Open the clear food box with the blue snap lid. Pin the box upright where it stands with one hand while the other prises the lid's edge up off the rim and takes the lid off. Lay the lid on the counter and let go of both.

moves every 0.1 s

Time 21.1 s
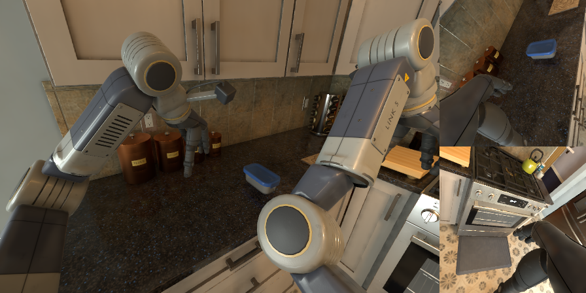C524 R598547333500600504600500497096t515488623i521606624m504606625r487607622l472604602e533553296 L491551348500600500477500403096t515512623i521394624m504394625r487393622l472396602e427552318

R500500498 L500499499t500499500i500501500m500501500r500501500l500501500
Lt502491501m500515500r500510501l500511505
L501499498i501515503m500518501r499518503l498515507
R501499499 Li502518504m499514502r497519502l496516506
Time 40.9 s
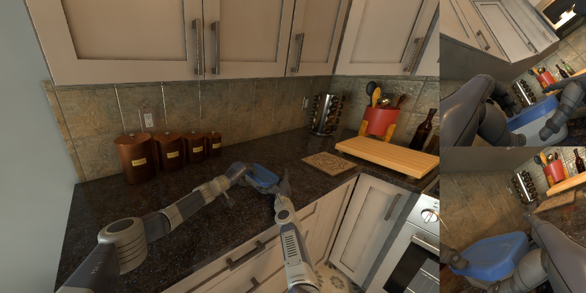C524 R558618418456530585580470552096t525492624i527643596m503577628r486570624l469610598e545616285 L541606416574546549465589471029t509496623i521453621m504451620r491470582l481468577e450593322

L511503504498500495500
L507504501
L502503500
hold
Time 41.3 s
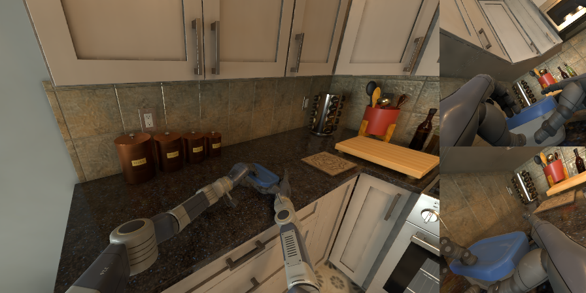C524 R558618418456530585580470552096t525492624i527643596m503577628r486570624l469610598e545616285 L544607417576544549468590470029t509496623i521453621m504451620r491470582l481468577e456594323

hold
Lm501501499
Lm501502499
Lt502489501i500501500m501501499
Lt503481501m500501500
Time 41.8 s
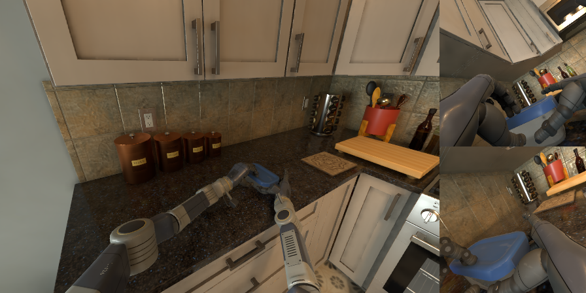C524 R558618418456530585580470552096t525492624i527643596m503577628r486570624l469610598e545616285 L544607417576544549468590470029t509496624i521452621m505452620r491470582l481468577e456594323

Lm499501500
hold
Lt502491499i500501499m499501499
Lt503488498m500502498
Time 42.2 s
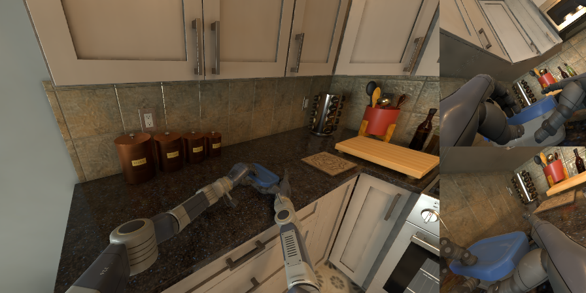C524 R558618418456530585580470552096t525492624i527643596m503577628r486570624l469610598e545616285 L543607417576544549468590470015t512481625i521452622m504451620r491470582l481468577e456594323

Lt504487499
Lt505486499i500503498m501503498
Lt505486499i499504498m501504498
Lt506486499m501505497
L501499498
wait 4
L502498498
hold
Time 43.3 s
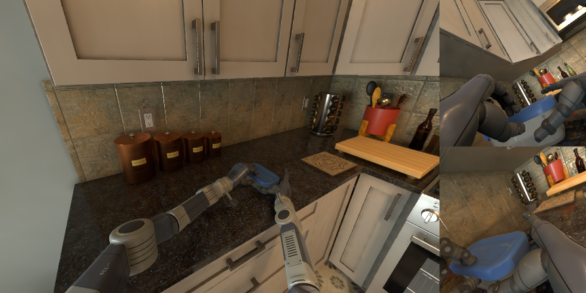C524 R558618418456530585580470552096t525492624i527643596m503577628r486570624l469610598e545616285 L544607417576544549467590470014t514480626i520451621m505451620r491470582l481468577e456594322

hold
hold
L501497499501500499500
L500496498501500498500
L500496498501500497500
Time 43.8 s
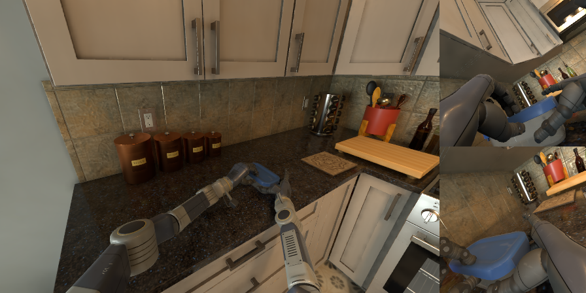C524 R558618418456530585580470552096t526492624i527643596m503577628r486570624l469610598e545616284 L544607417576542549469590471014t514480626i520452621m505451621r491470582l481468577e456594322

L500495498502500496500
L499494498502500496500
L499496498502500497500
hold
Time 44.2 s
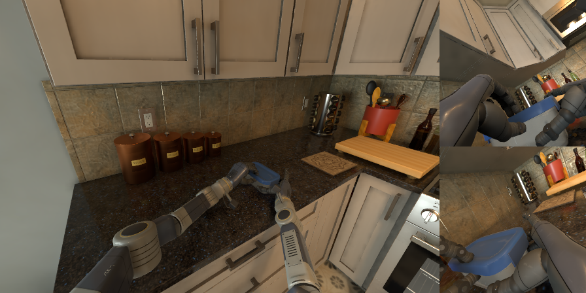C524 R559618418456530585580470552096t526492624i527643596m503577628r486570624l469610598e545616284 L544605417579537550473593474014t515480626i520452621m505451620r491470582l481468577e458595322

Lt501499498i501501500m499502499
Lt501500498
Lt501500497i501502500m500503498
Lt501495498i500501500m500502499
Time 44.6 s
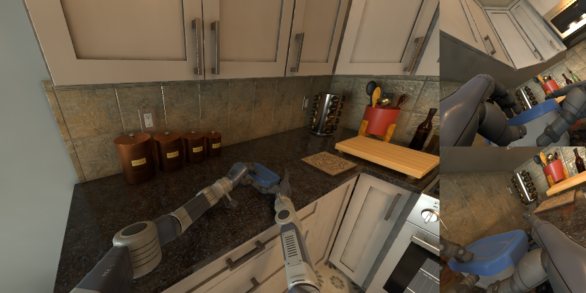C524 R558618418456530585580470552096t526492624i527643596m503577628r486570624l469610598e545616284 L543605417579536550473593474016t515485624i521454621m504453619r491470582l481468577e458595322

L499498497500500499500t502490499i500499500m501500500
L497498496501500498500t502488500m500499501
L496497496501500498500t501491501m501498501
L497496496501500498500t501490501
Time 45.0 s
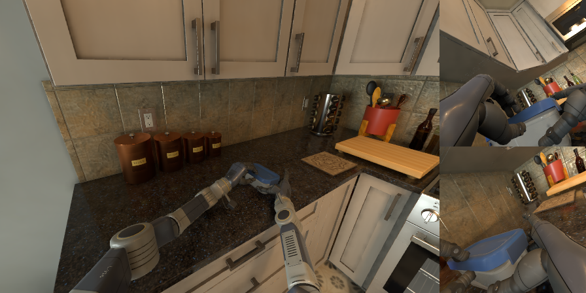C524 R558618418456530585580470552096t525492624i527643596m503577628r486570624l469610598e545616284 L542604416579534550476594475014t516480625i521451622m505450621r491470582l481468577e457596321

L498494497501500498500t501490500i499503499
L499494497501500498500t501492500i499505498m500502498
L499495498t500495500i499507497m499504497
Lt499500500m500505497
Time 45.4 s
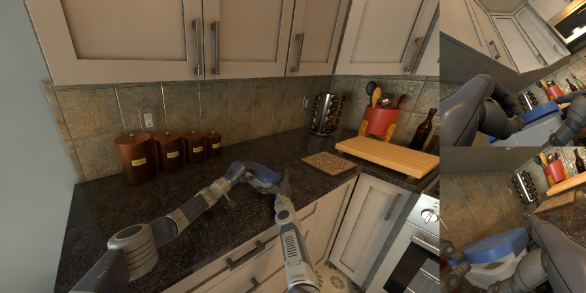C524 R558618418456530585580470552096t525492624i527643596m503577628r486570624l469610598e545616284 L542602416580532551478595476004t516473625i520456620m504453619r491470582l481468577e455597321

Lt500504499i500499500m500501500
Li500496501m500499501
Lt501502499i501496502m500498502
hold
hold
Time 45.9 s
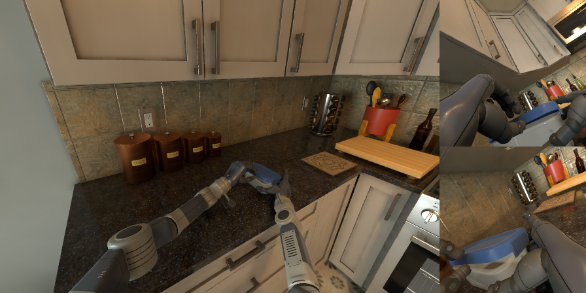C524 R558618418456530585580470552096t525492624i527643596m503577628r486570624l469610598e545616284 L541602416580532551478595476010t516477624i521453621m505452620r491470582l481468577e455597321

L500500499
hold
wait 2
L496494494499500504500t499499500i500478504m499484504r496472535l495478528
L492489490498500508500t499507500i500474504m499471505r496453539l491454533
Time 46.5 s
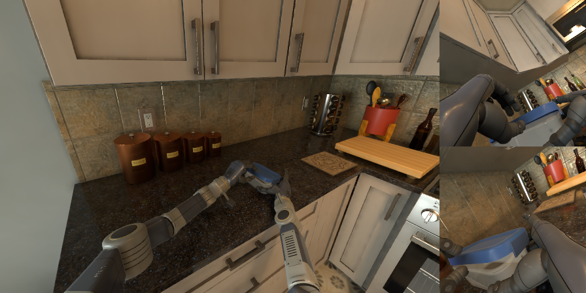C524 R558618418456530585580470552096t525492624i527643596m503577628r486570624l469610598e545616284 L540601415579535550474593475020t516477624i521441624m504443623r489458606l479458596e452596321

L490484488497499511500t499516500i500471503m499469504r497455528l493452525e464481502
R500502498 L492483487496499514500t499523500i500470500m500472502r500465508l496462505
R499501496 L498485490496500517500t500524500i500473501m500473501r500469501l499475495
R498501494 L504489496495500518500t500521498i500476498m500476499l501485495
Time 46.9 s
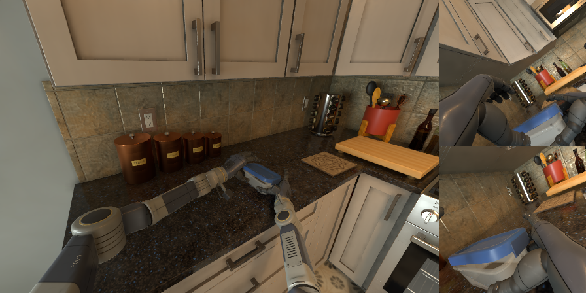C524 R558618417457530585580470552096t525492624i527643596m503577628r486570624l469610598e545616284 L538596411568555548455584469086t515504625i521402626m504405626r487405623l472407608e439585322

R497501493 L509490500495500518500t500512498m500484499r500486499l501490495
R497501492 L511489501495500517500m500493499r500492499
R497501492 L510490502495499517500r500495500l499493497
R497501493 L510492502495499518500l499494497
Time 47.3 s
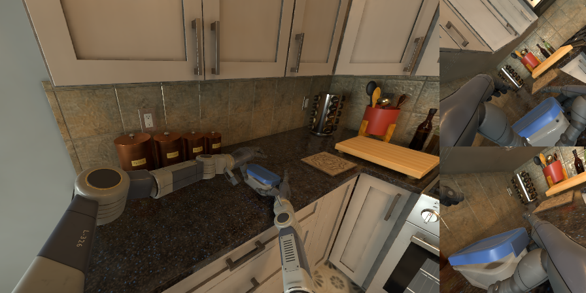C524 R557618415457530585580470552096t525492624i527643596m503578628r486570624l469610598e541617282 L541593411554572544438569464096t515512623i521394624m504394625r487394621l473402605e445560325

R497501493 L511496501495499518500l498494497
R497501492 L512501500495499518500l499496498
R497501492 L512505500495499518500e547483492
R497502493 L512507500496499517500e543497494
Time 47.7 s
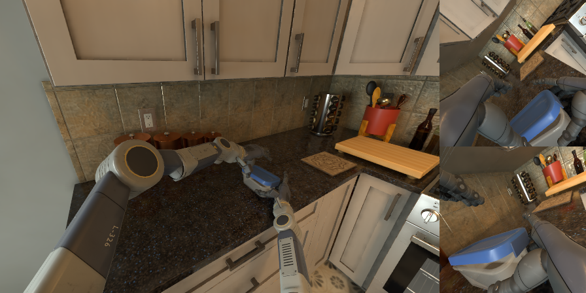C524 R556618412457530585580470552096t525492624i527643596m503578628r486570624l469610598e538618280 L545594412529588538421544458096t515512623i521394624m504394625r487393622l472396602e464544322

R497502493 L511509500496499516500e537509497
R497502494 L510508499496499514500e532517500
R497502495 L507506499497499511500e524518499
L504504499498499507500e517516499
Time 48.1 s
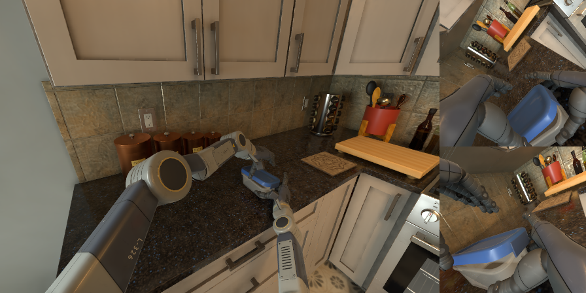C524 R555618410457530585580470552096t525492624i527643596m503578628r486570624l469610598e536619278 L548598413511593534415527455096t515512623i521394624m504394625r487393622l472396602e477548321

R499502498
hold
hold
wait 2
Lt500505498i501495498m500489497r499489496l498497498
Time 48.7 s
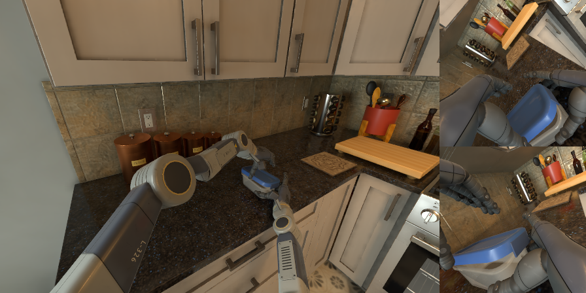C524 R555618410457530585580470552096t525492624i527643596m503578628r486570624l469610598e536619278 L549598413510594533414525455096t515512623i521394624m504394625r487393622l472396602e479550321

Lr498489496l497497498
Lm500490497r498489496
Li501495498m500494499r499490495l498497498
Lr499490494
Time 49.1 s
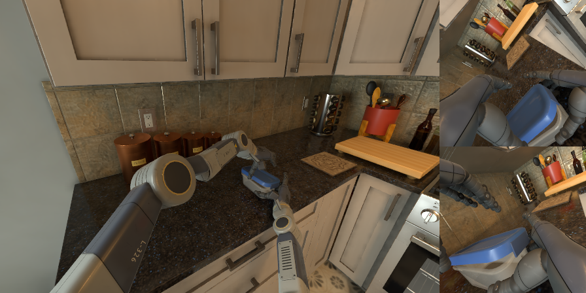C524 R555618410457530585580470552096t525492624i527643596m503578628r486570624l469610598e536619278 L549598413510594533414525455096t515517621i522390623m504381622r485379617l470395602e479550321

Li500496498m500496500r499491494
Li500496498m500496500r499493496l499497498
Li500496497m500496499l499497498
Lr500499499l499497498
Li500496498l499497498
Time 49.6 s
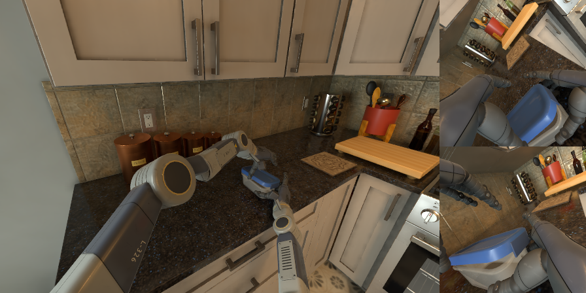C524 R555618410457530585580470552096t525492624i527643596m503578628r486570624l469610598e536619278 L549598413510594533414525455096t515517621i522387621m504375621r484369610l469393601e479550321

Ll499497498
Li501496498l499497498
Li501496497l499497498
Li501496497l499497498
Ll499497497
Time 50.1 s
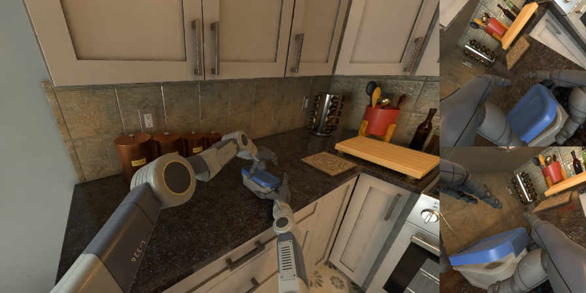C524 R555618410457530585580470552096t525492624i527643596m503578628r486570624l469610598e536619278 L549598413510594533414525455096t515517621i523383619m504375621r484369610l467388597e479550321

L499499498l499497497
hold
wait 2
L502510499
L504519501
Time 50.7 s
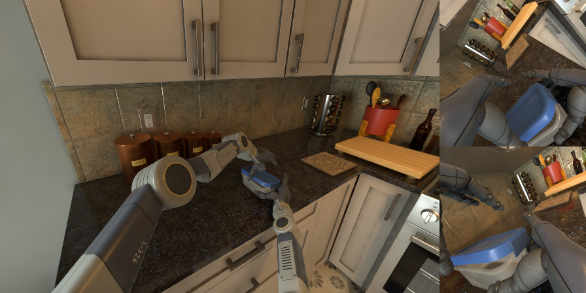C524 R555618410457530585580470552096t525492624i527643596m503578628r486570624l469610598e536619279 L549599413510594533414525455096t515517621i523383619m504375621r484369610l467388597e479551321

L505523501e507526503
L503520500e504524504
L501518500e504520501
L500516499e502516501
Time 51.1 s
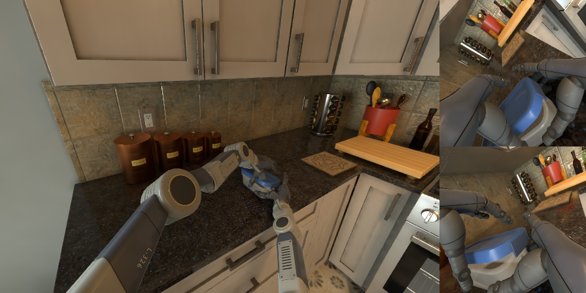C524 R555618410457530585580470552096t525492624i527643596m503578628r486570624l469610598e536619279 L550609414510594533414525455096t515517621i523383619m504375621r484369610l467388597e481559322

L500515498e499514501
L499514498e499513500
L499508498e501510500
L499502498i500496497
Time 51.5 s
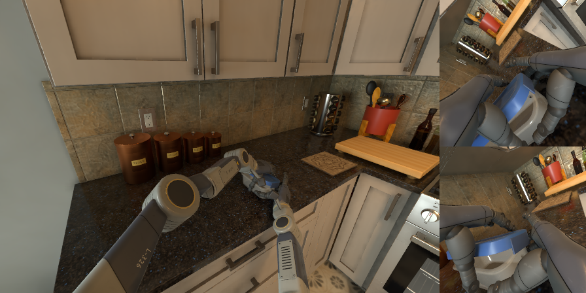C524 R555618410457530585580470552096t525492624i527643596m503578628r486570624l469610598e536619279 L551614414510594533414525455096t515517621i523383619m504375621r484369610l467388597e480563323

Li499496497
hold
Li499502501m500508502
Li498510505m500511504
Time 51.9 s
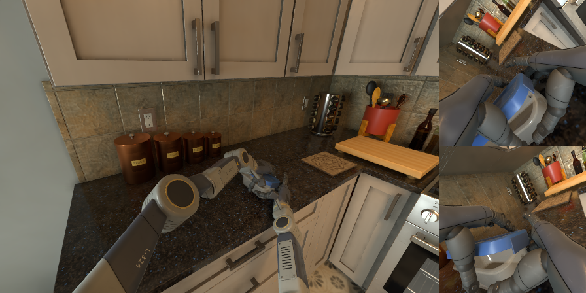C524 R555618410457530585580470552096t525492624i527643596m503578628r486570624l469610598e536619279 L551614414510594533414525455096t515517621i522384620m504379622r484369610l467388597e480563323

Li498510505m500511504
Li498510504m500511503
Li498511504
Lm500505500
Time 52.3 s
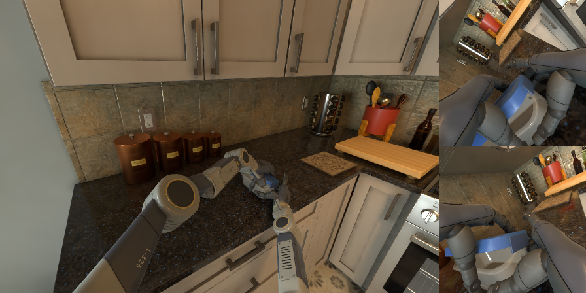C524 R555618410456530585580470552096t525492624i527643596m503577628r486570624l469610598e536619279 L551614414510594533414526455096t515517621i521390622m504391626r484369610l467388597e480563323

Li499509503m500504499
Lt501497501i500508503
Lt503496502m500503500
Lt504496502l499497497
Lt504498501m500503501
Lt502497501i499508503m500504501
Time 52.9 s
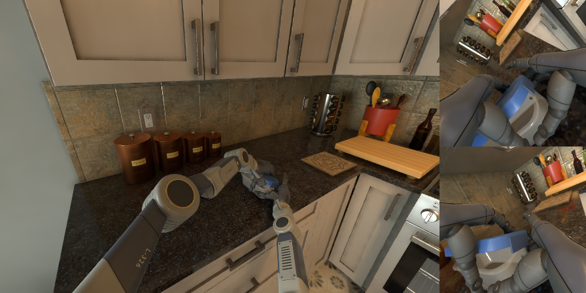C524 R555618410456530585580470552096t525492624i527643596m503577628r486570624l469610598e536619279 L551614414511594534414526455096t518517622i521391623m504395625r484369610l467387596e480563323

Lt499497501m501505500
Lm501505500
L497500498
L496499497
L495498497
L495497497
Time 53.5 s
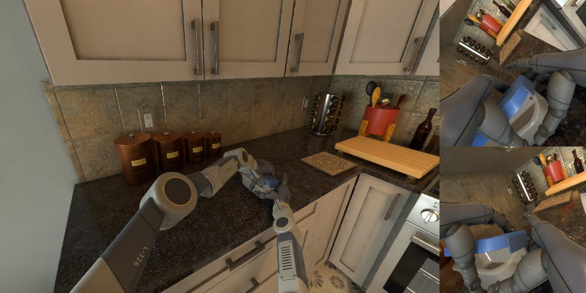C524 R554618410456530585580470552096t525492624i527643596m503577628r487570624l469610598e536619278 L550613414511594533414526455096t516516622i521392623m505396625r484369610l467387596e478562323

L496496497t501498501m499500500
L496496497t502498501m498499500e495500502
Le495503502
Lt502500500m498501500
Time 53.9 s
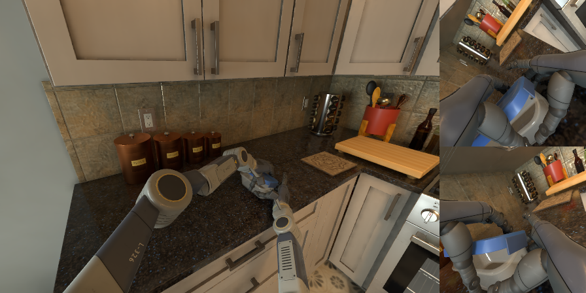C524 R554618410456530584580470553096t525492623i527643596m503577628r487570624l469610598e536619278 L550612413510594533414525455096t518514623i520393624m503394625r484369610l467387596e476561324

Lm499503500
Lt502500500m501505500
Lt501503499i501494498m500492499
Lt501505498i501495498m500489497
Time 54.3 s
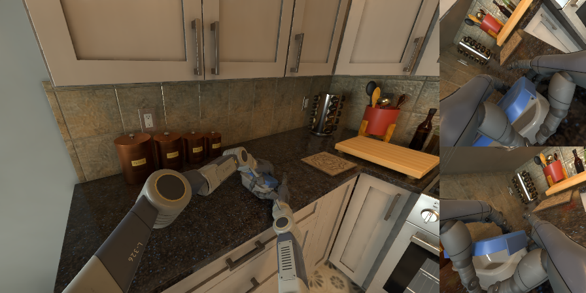C524 R554618410456530584580470553096t525492623i527643596m503577628r487570624l469610598e536619279 L550612413510594533414525455096t519515622i520393624m503395625r484369610l467387596e476561324

Lt501505498i502495498m499489497
Lt501501500i502496498m499492498
Li501496498m500497500
Lt501498501i500496498m500498501
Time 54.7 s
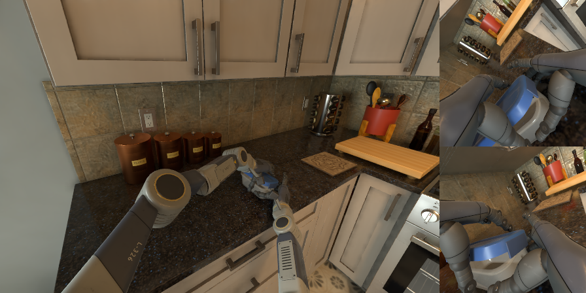C524 R555618410456530585580470552096t525492623i527643596m503577628r487570624l469610598e536619279 L549612413510594533414525455096t520519621i522388622m502382622r484369610l467387596e476561324

Li498495498
Li499495497
Lt500501500i500495497l499497497
Lt499502499i501496498m501499500
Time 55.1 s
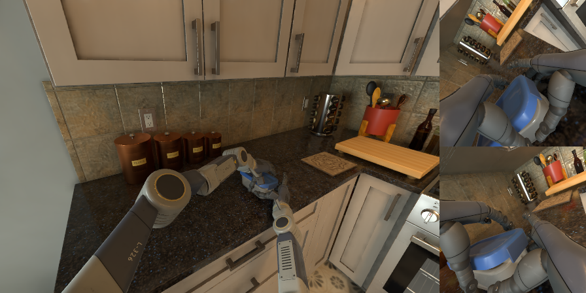C524 R555618410456530585580470552096t525492623i527643596m503577628r487570624l469610598e536619279 L549612413510594533414525455096t521517621i521382618m502381623r484369610l467387596e476561324

Lt499502499i501498499
Lm501499500
Lm501500500
Lt500501500
hold
L501499499500500501500
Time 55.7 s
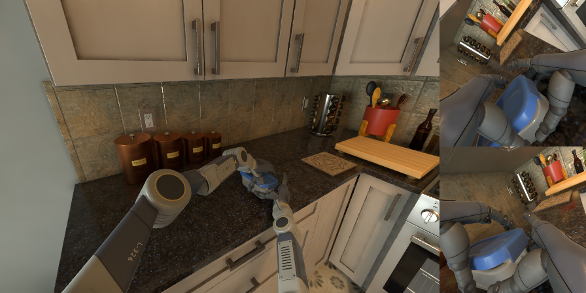C524 R555618410456530585580470552096t525492623i527643596m503577628r487570624l469610598e536619279 L549612413510594533414525455096t520520620i522380617m504380623r484369610l467387596e476561324

L502499500
L504500500499499502500
L504500500499499502500
hold
